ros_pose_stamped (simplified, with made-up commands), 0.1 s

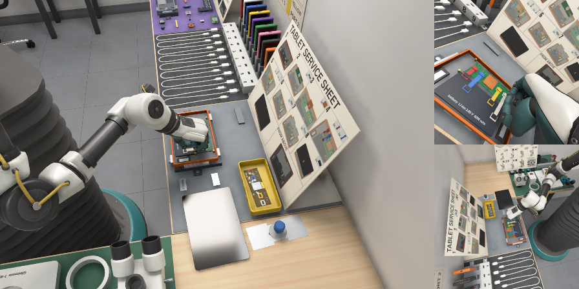R 355 -393 801, 1 0 -100, 85 -52 0, 0, tips 17 38 106, 19 51 108, 7 43 74, -10 41 66, -21 39 59. Base. Camera -60 -851 1541, 48 43 -77, 65 -76 -2
pose: {position: {x: 0.3545, y: -0.3929, z: 0.8012}, orientation: {x: 0.872, y: 0.490, z: 0.003, w: 0.000}}
gripper: {position: 0.0000}
thumb: {thumb_x: 0.0175, thumb_y: 0.0385, thumb_z: 0.1063}
index: {index_x: 0.0191, index_y: 0.0512, index_z: 0.1083}
middle: {middle_x: 0.0066, middle_y: 0.0429, middle_z: 0.0745}
ring: {ring_x: -0.0096, ring_y: 0.0405, ring_z: 0.0664}
little: {little_x: -0.0215, little_y: 0.0391, little_z: 0.0592}
base: {forward: 0.0000, left: 0.0000, turn_left: 0.000}

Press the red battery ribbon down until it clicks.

pose: {position: {x: 0.3562, y: -0.3939, z: 0.8010}, orientation: {x: 0.904, y: 0.428, z: -0.003, w: 0.001}}
thumb: {thumb_x: 0.0175, thumb_y: 0.0435, thumb_z: 0.1063}
index: {index_x: 0.0190, index_y: 0.0505, index_z: 0.1080}
middle: {middle_x: 0.0066, middle_y: 0.0431, middle_z: 0.0749}
ring: {ring_x: -0.0096, ring_y: 0.0406, ring_z: 0.0666}
little: {little_x: -0.0210, little_y: 0.0389, little_z: 0.0584}
